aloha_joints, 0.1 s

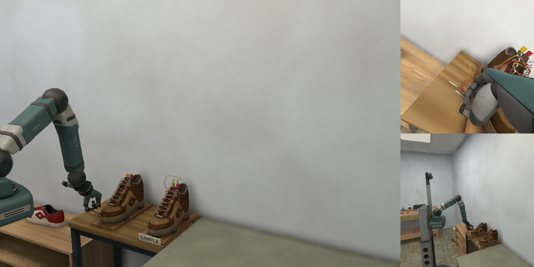R joints -16 55 116 -27 13, 534 155 41, -6 13 -99, 99 9 -5, 0, tips 18 38 106, 19 52 108, 7 44 66. Torso joints 750. Camera -510 -1370 876, 74 62 -25, 64 -77 0
[-0.272, 0.965, 2.031, -0.466, 0.228, 0.00, 0.018, 0.038, 0.106, 0.019, 0.052, 0.108, 0.007, 0.044, 0.066, 0.750]

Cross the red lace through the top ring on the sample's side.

[-0.248, 0.912, 1.993, -0.325, 0.551, 0.00, 0.018, 0.041, 0.104, 0.020, 0.049, 0.106, 0.007, 0.045, 0.064, 0.750]
